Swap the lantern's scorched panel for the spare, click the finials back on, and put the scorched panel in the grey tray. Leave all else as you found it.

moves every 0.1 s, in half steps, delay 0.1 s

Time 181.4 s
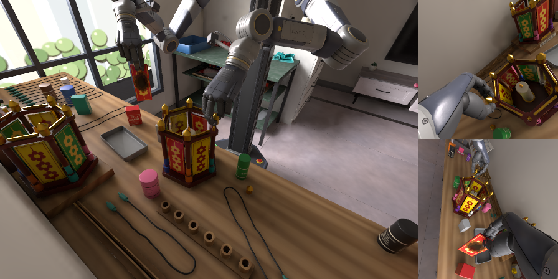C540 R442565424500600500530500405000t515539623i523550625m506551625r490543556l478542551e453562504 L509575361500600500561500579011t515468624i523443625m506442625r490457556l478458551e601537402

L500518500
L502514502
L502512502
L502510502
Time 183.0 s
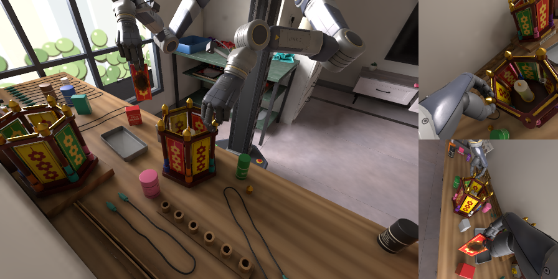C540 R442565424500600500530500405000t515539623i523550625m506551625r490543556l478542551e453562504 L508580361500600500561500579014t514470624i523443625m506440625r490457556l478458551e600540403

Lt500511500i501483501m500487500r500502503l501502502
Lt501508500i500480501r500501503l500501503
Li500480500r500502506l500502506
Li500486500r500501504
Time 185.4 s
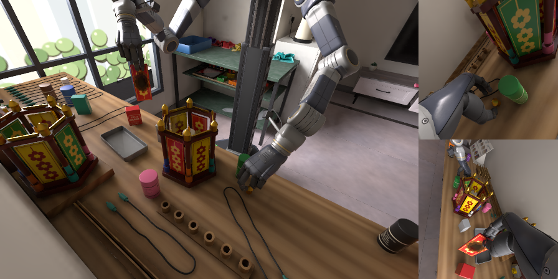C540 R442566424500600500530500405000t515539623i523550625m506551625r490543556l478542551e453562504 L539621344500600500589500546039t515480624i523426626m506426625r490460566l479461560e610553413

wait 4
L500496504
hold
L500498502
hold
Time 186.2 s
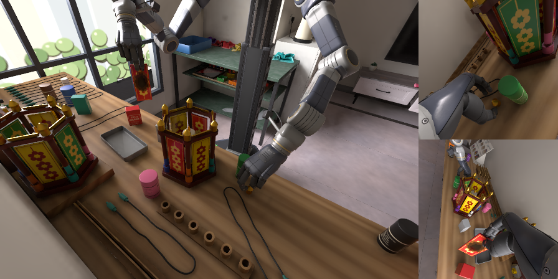C540 R442565424500600500530500405000t515539623i523550625m506551625r490543556l478542551e453562504 L539621344500600500589500546039t515480624i523426626m506426625r490460566l479461560e610553413

hold
L502524502t500496500i500505500m500505500
L504548502
L502542502t500496500i500506500m500505500
L500520500500500500500t500496500i500506500m500505500
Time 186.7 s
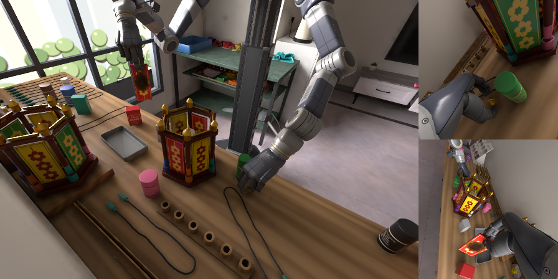C540 R442565424500600500530500405000t515539623i523550625m506551625r490543556l478542551e453562504 L539626344500600500589500546032t515477624i523430626m506430625r490460566l479461560e608555414

L502506502i500506500m500505500
Lt499496500i500506500m500505500
L502498502t499496500i500506500m500505500
Lt500496500i500506500m500505500
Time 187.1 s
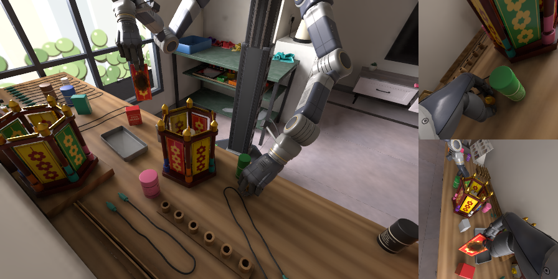C540 R442565424500600500530500405000t515539623i523550625m506551625r490543556l478542551e453562504 L539629344500600500589500546022t515473624i523437626m506436625r490460566l479461560e606555414

Lt500496500i500505500m500505500
Lt500496500m500505500
Lt500497499i500502499m500501499
L502494502t501491498i499504498m500503498r500499498l500500498
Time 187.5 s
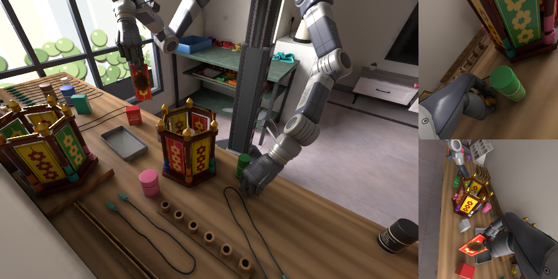C540 R442565424500600500530500405000t515539623i523550625m506551625r490543556l478542551e453562504 L539629343500600500589500546013t515470625i524443626m506442626r490460566l479461560e606555414

L502476502t501486496i499507497m500505497r500500497l501500497
L500452502m500506497r500500497
L502428502t501486496i499508498m500507497r500500497l501499497e528478489
L502412502r500500497e533470485
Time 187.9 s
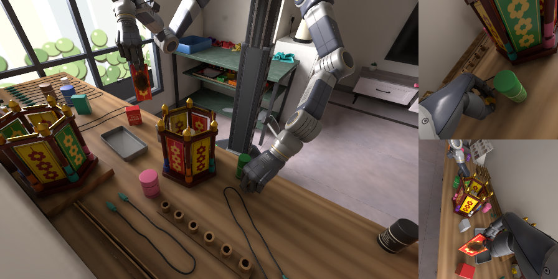C540 R442565424500600500530500405000t515539623i523550625m506551625r490543556l478542551e453562504 L539624343500600500589500546011t515468624i524444625m506442625r490460564l479461557e608554414

L502402504r500500497l500500498e529468483
L500394504t502487496r500500497l500500498e525464483
L496392508e521462481
L489394516500496500500i498507497r500499497l500499498e517462483
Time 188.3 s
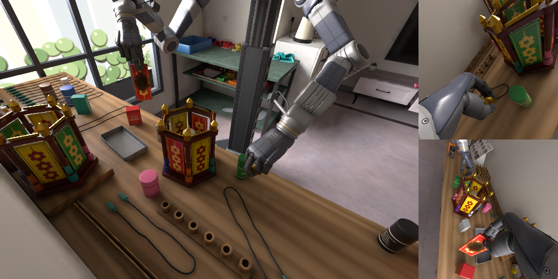C540 R442565424500600500530500405000t515539623i523550625m506551625r490543556l478542551e453562504 L539603344500600500589500546010t514468624i524444626m507442625r490460560l479460554e616547411

L475404533502490500500e513468487
L462416550502484500500e507474488
L447438568500480500500t503487496r500499499l500499499e496484490
L439458577500476500500e484492489
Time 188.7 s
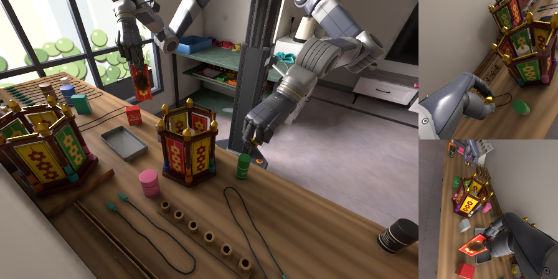C540 R442565424500600500530500405000t515539623i523550625m506551625r490543556l478542551e453562504 L534583350500600500585500552010t515468624i524444625m507442625r490459557l478459552e620541408

L432478583502474500500e470500489
L432488583502472500500m499507497r499499499e456506488
L430490585500472500500e444508488
L434490581500474500500e438506487
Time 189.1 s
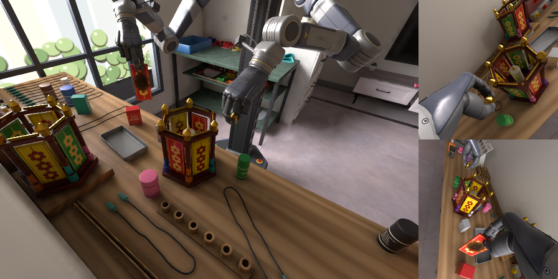C540 R442565424500600500530500405000t515539623i523550625m506551625r490543556l478542551e453562504 L520577367500600500574500567010t515468624i524444625m507442625r490458557l478459551e614540406

L447492566500478502500e442502490
L464496547500484500500e456500492
L483498525502492500500
hold
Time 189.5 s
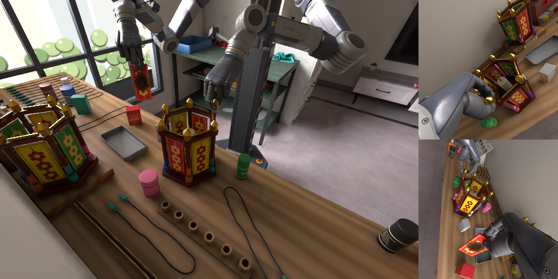C540 R442566424500600500530500405000t515539623i523550625m506551625r490543556l478542551e453562504 L508575381500600499562500578010t515468624i524444625m506442625r490458556l478458551e603541404

hold
hold
hold
hold
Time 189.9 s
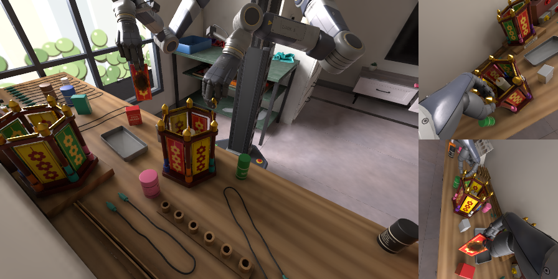C540 R442565424500600500530500405000t515539623i523550625m506551625r490543556l478542551e453562504 L508575382500600500561500579010t515468624i524444625m506442625r490458556l478458551e602541404

L502500502
hold
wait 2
L500508502
L498518502
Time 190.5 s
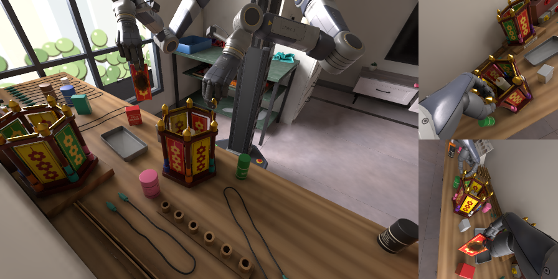C540 R442565424500600500530500405000t515539623i523550625m506551625r490543556l478542551e453562504 L508575382500600500561500579010t515468624i524444625m506442625r490458556l478458551e602541404

L498518502
L500514502
L500512502
L502510500
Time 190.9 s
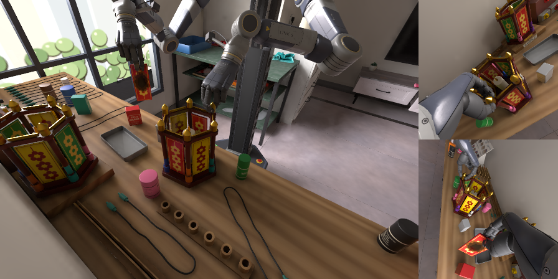C540 R442565424500600500530500405000t515539623i523550625m506551625r490543556l478542551e453562504 L507579382500600500561500579010t515468624i524444625m506442625r490458556l478458551e601543405

L502508502
hold
L502504502
hold
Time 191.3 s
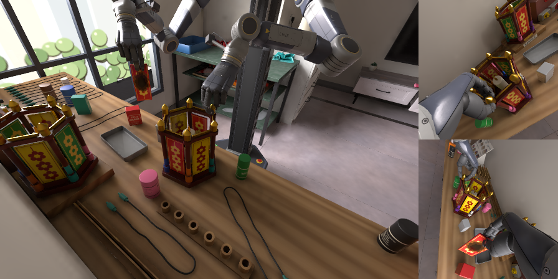C540 R442565424500600500530500405000t515539623i523550625m506551625r490543556l478542551e453562504 L507580382500600500561500579010t515468624i524444625m506442625r490458556l478458551e602544405

L502502502500498500500
Lt502486496i498508497m500505499r500499499
L502502504500500500500
Lt501490497i498506498m500504499
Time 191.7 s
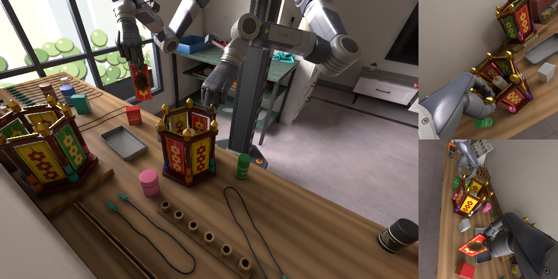C540 R442565424500600500530500405000t515539623i523550625m506551625r490543556l478542551e453562504 L507580382500600500561500580010t515468624i524444625m506443625r490457556l478458551e601544405

Lt500496499i500502499m500501499r500501500
L502504502t500501500i500499500m500499500
Lt500502500i500498500m500498500
Lt500503500i500497500m500496500
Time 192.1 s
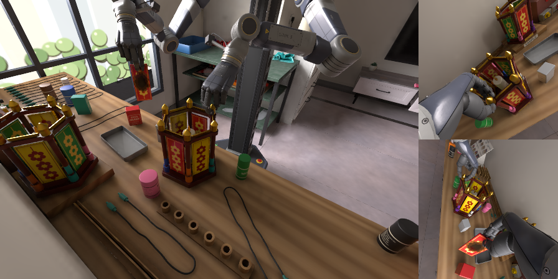C540 R442565424500600500530500405000t515539623i523550625m506551625r490543556l478542551e453562504 L507581382500600500561501579013t515470624i524443626m506442624r490458556l478458551e601544405

Lt500503500i500496500m500495501
Lt500508500i500488500m500487501r500502503l500501501
Lt500505500m500485502r500501506l501502505
Lt500502500m500485502r500501505l500501504
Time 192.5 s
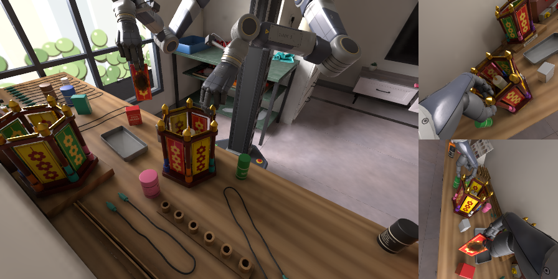C540 R442565424500600500530500405000t515539623i523550625m506551625r490543556l478542551e453562504 L507581382500600500561500579026t515476624i524434626m506436623r490459558l478459552e601544405

Lm501489503
L502496500m500500501r500500502l500500502
L502486502m500505500r500500502
L502472502r500500502
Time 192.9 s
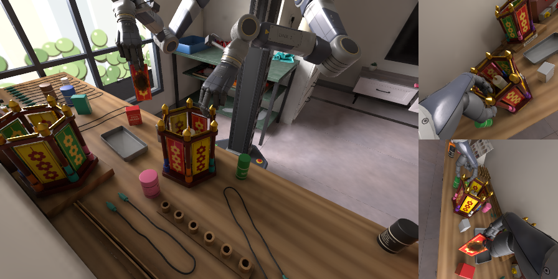C540 R442566424500600500530500405000t515539623i523550625m506551625r490543556l478542551e453562504 L507581382500600500561500579034t515477624i524430626m506425626r490460562l478460556e602544405

L502458502r500500502l501500502e495476486
L502454502r500500502e495472486
L502468502r500500502
Ll500501501
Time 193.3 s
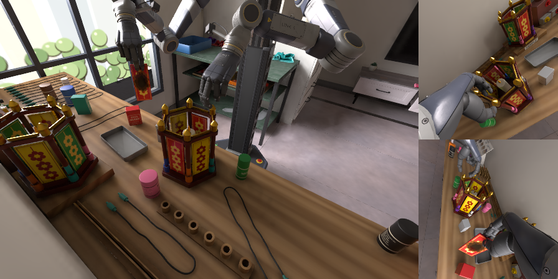C540 R442565424500600500530500405000t515539623i523550625m506551625r490543556l478542551e453562504 L507572382500600500561500579032t515477624i524430626m506429625r490460565l479460559e601540403

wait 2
Lt504498500i500496500
Lt527487498i501477500m500488503r500501505l500500501
Lt547466486i502455492m500465503r498491535l500500514
Lt546448469i502439475m499437490r494449553l492477541
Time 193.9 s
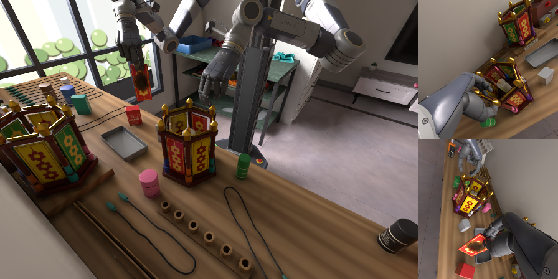C540 R442565424500600500530500405000t515539623i523550625m506551625r490543556l478542551e453561504 L507572382500600500561500579035t524473625i524421626m506426627r490460567l478461560e601539403

Lt520440458m498440480r493405529l482434536
Lt493451463i500480485m498458476r494414498l480421508
Li500493493r499453482l487446486
Lt491492496i500503503m500495495
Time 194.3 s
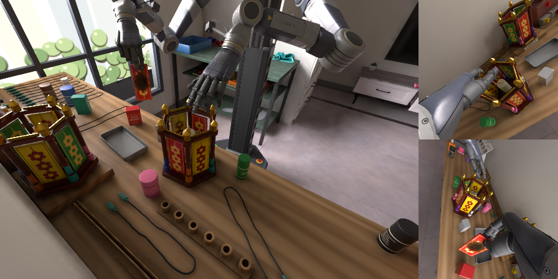C540 R442565424500600500530500405000t515539623i523550625m506551625r490543556l478542551e453561504 L507572382500600500561500579034t568407581i526362603m505354610r483374613l461401602e601539403

Lt501506507i498538518m500525516r501507505l499498498
Lt498517516i496584504m500580517r503550517l502518511
Lt488526521i495587462m501604476r506592492l513562509
Lt474526518i496551445m501575440r506584451l519577475
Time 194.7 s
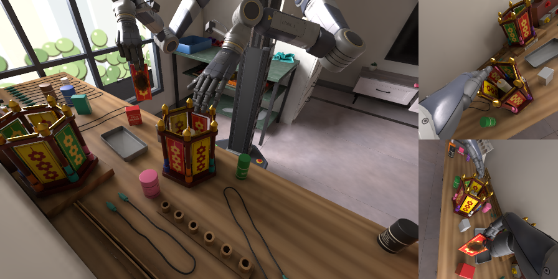C540 R442565424500600500530500405000t515539623i523550625m506551625r490543556l478542551e453561504 L507572382500600500561500579000t561406584i525408619m504385625r484380615l459387594e601539403

Lt477518510r502543440l515554456
Lt486514505r501507464l508515462
Lt490512503i498500495m500500494r501499489l503501485
Lt490512503i498500496l500500496
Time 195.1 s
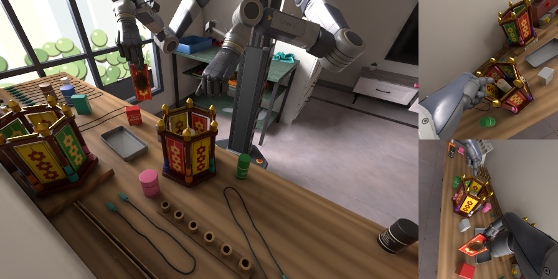C540 R442565424500600500530500405000t515539623i523550625m506551625r490543556l478542551e453561504 L507572382500600500561500579000t546421600i522457568m505460566r490463562l478463562e601539403

L503504488500500504500t495512497i498499497m500499499r500500499l500500497
L502516464500502510500t498512499r500500499l500499497
L498528442501504516500t500505500
L499536428501504520500t499502500
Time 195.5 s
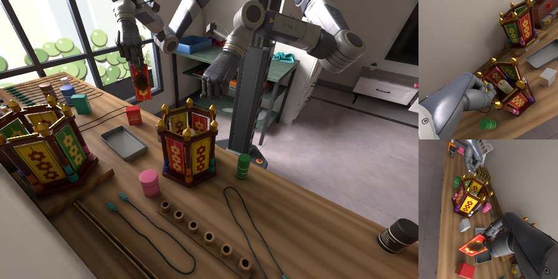C540 R442565424500600500530500405000t515539623i523550625m506551625r490543556l478542551e453561504 L507574379497600500561502579000t537433603i519456563m505460564r490463559l478463556e602541404

L499546440499502518500t499501499e515526517
L501554470500502510500t498501499e509524514
L500554494e503524514
L502550502t499500500e499522514
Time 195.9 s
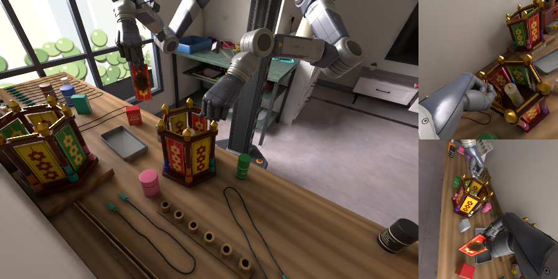C540 R442566424500600500530500405000t515539623i523550625m506551625r490543556l478542551e453562504 L506584367486599501563508578000t536435602i519456563m505459564r490463559l478462555e606546407

L504550504m500500501e497518512
hold
Lm501501502
hold
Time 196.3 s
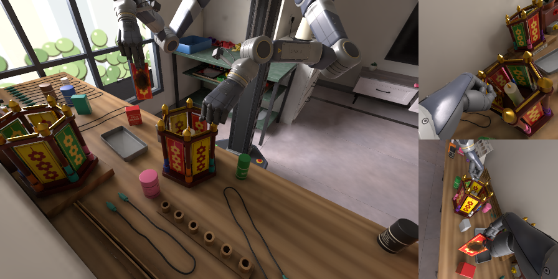C540 R442565425500600499530500405000t515539623i523550625m506551625r490543556l478542551e453561504 L505585366484599497563513577000t535435602i519456563m505459562r490463558l478462555e606548408

L506532506
L506502506r499499502
L490478496m500500503
L463462478
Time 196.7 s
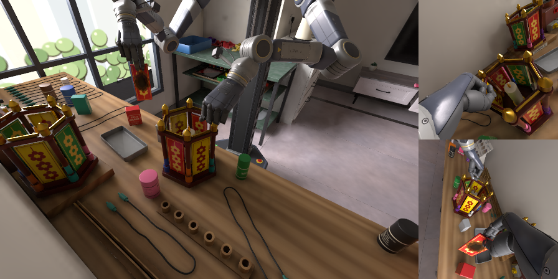C540 R442566424500600500530500405000t515539623i523550625m506551625r490543556l478542551e453562503 L506585366486599498563510577000t535435602i519456563m506460564r490462558l478462555e605547408

L439460465m500499500e437456471
L424478457m500500499e417454474
L432506459r500501499e422472489
L459536474m500500499e450498504
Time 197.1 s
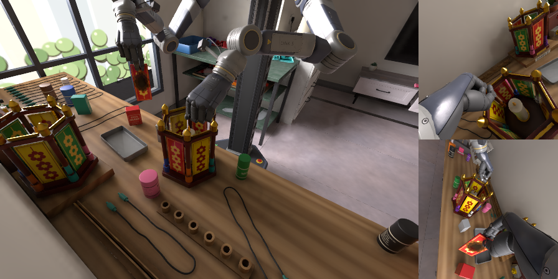C540 R442565424500600500530500405000t515539623i523550625m506551625r490543556l478542551e453562504 L494579359486599501563508577000t535435602i519456563m506460565r490462559l478462555e593540402

L484554489e478516511
L500554498e489522512
L506550504e496518510
Lr500499501
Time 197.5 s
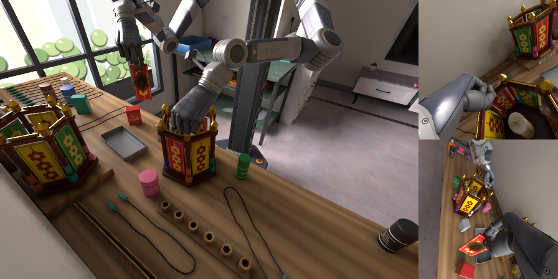C540 R442565424500600500530500405000t515539623i523550625m506551625r490543556l478542551e453562504 L487585355484599499563511577000t535435602i519456563m505460563r490463557l478462555e586540403

L506548504
Lm500500502r500500502
L508530506
Rt509549464i490468478m497471477 L508500506r500500503
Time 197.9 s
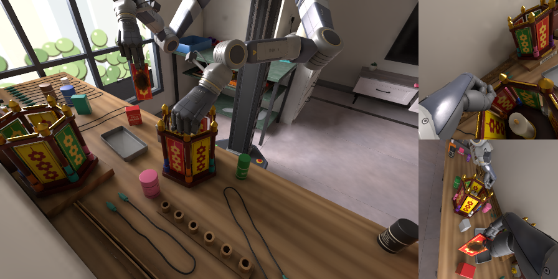C540 R442565424500600500530500405000t515539623i523550625m506551625r490543556l478542551e453561503 L487585354484599497563512577000t535435602i519456563m505460562r490462557l478462555e585540403

L491478512m500500502
L463460524
L436460541502500502500
L420478551m500500499r500500499e430476507
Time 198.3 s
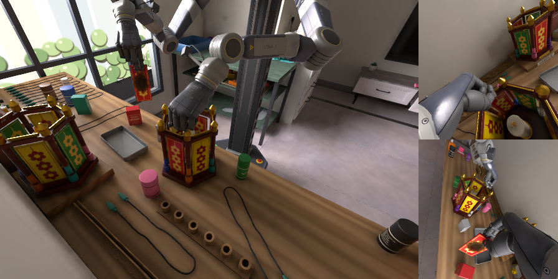C540 R441566423500600500530500405000t515539623i524550625m506551625r490543556l478542551e452562503 L484582357486599501563508577000t535435602i519456563m505460565r490462560l478462555e583538403

L428508543e433486513
L457538524e457504516
L486556507e477516515
L500556502
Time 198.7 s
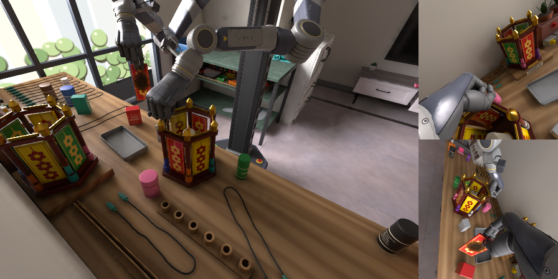C540 R441565424500600500530500405000t515539623i524550625m506551625r490543556l478542551e453562504 L469583365486599501563508578000t535435602i519456563m505460564r490462559l478462555e570536405

L508550504
L508548504
Lm501500502r499500501
hold
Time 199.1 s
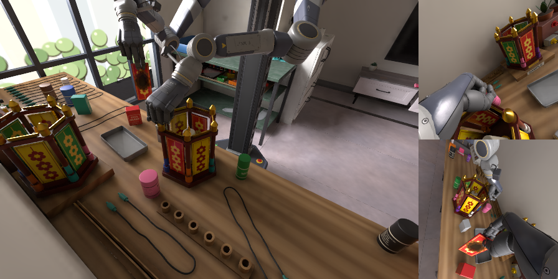C540 R442565425500600500530500405000t515539623i524550625m506551625r490543556l478542551e453561504 L468585365484599498563512577000t535435602i519456563m505459562r491462558l478462555e569537406

L508536506
L508516506m500500503
L506490504
L504464504m500501502r499501501
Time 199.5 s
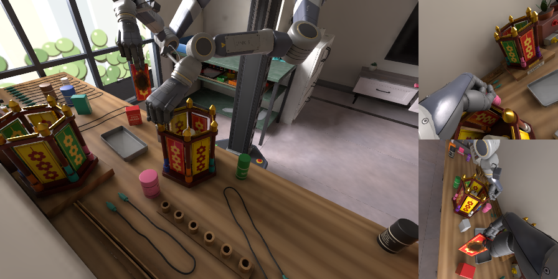C540 R442565424500600500530500405000t515539623i524550625m506551625r490543556l478542551e453562503 L469585365485599498563511577000t535435602i519456563m505459563r490462559l478462555e569537406

L504454504
L506470506m500500499r500500499
hold
hold
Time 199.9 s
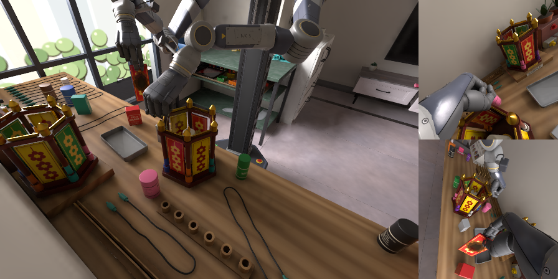C540 R441565424500600500530500405000t515539623i524550625m506551625r490543556l478542551e453562504 L469579365485599501563509578000t535435602i519456563m505460565r489463559l478462555e570535405

hold
L502498500
L502498506
L503498532
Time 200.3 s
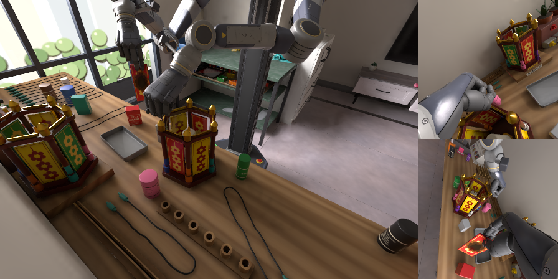C540 R442565424500600500530500405000t515539623i524550625m506551625r490543556l478542551e453562504 L469579365485599501563509578000t535435602i519456563m505460564r490462558l478462555e570535405

L501500562e508508500
L498500586e506510502
L496504594e500516508
L497526568e497522512
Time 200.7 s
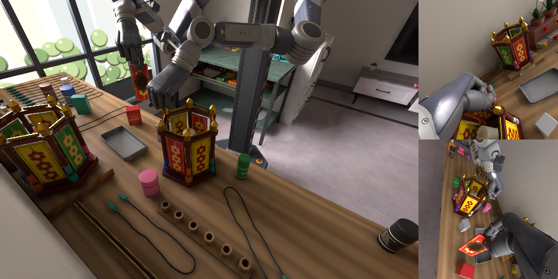C540 R442565424500600500530500405000t515539623i524550625m506551625r490543556l478542551e453562504 L468579377485599501562509578000t535435602i519456563m505460564r490462558l478462555e572536405

L501550534e497526514
L501556512e499524514
L502548504e497520512
L508548504r500500501e500516508
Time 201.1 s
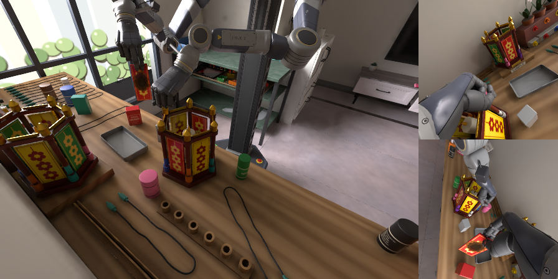C540 R442565424500600500530500405000t515539623i524550625m506551625r490543556l478542551e453561504 L467585386484599500563510577000t535435602i519456563m505460563r490462558l478462555e572541407

L508548504
hold
L508542504m500500502r500501502
L508516504r500501503
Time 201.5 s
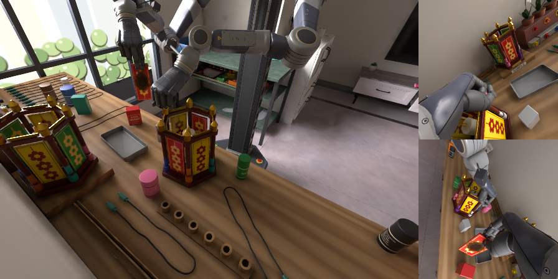C540 R442565424500600500530500405000t515539623i524550625m506551625r490543556l478542551e453561503 L467585386484599498563512577000t535435602i519456563m505460562r490462557l478462555e571541407

L512486509m500500503
L531468521
L557456536
L578470549m500500499r500500499e564512491
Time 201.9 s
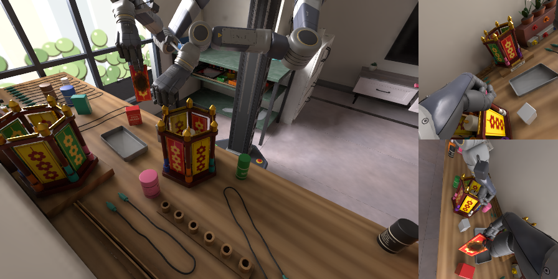C540 R441566423500600500530500405000t515539623i524550625m506551625r490543556l478542551e452562503 L470583387486599500563508577000t535435602i519456563m505460565r490463560l478462555e573541406

L584492554i501501500e568520499
L560524539e550530510
L529550517e527530515
L510558504i501501501e513526515
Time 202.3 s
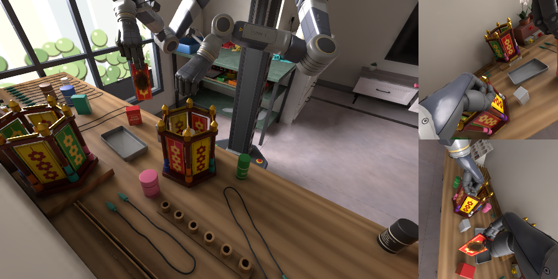C540 R442565424500600500530500405000t515539623i524550625m506551625r490543556l478542551e453562504 L485581397484599501562509578000t535435602i520457563m505460564r490463559l478462555e587546406

L502550502e505520512
L506550504r500499501
hold
L504548504
